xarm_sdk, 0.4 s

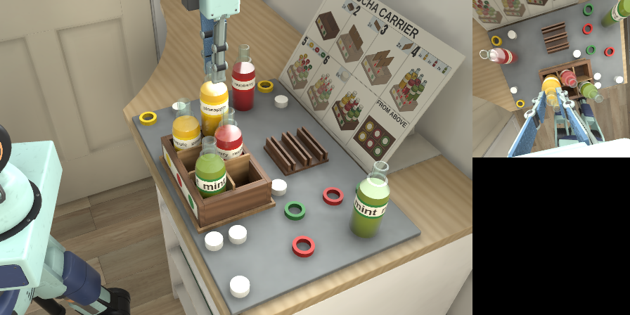R 411 222 247, -1 0 -100, 32 -95 0, 25. Base. Camera 355 -557 738, 9 73 -68, 99 -12 0
arm.set_servo_cartesian([410.7, 221.6, 246.8, -179.8, 0.4, 18.5])
arm.set_gripper_position(155)
base.move(0.0, 0.0, 0.0)

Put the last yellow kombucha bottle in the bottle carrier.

arm.set_servo_cartesian([410.5, 221.5, 199.9, -179.8, 0.4, 18.5])
arm.set_gripper_position(73)
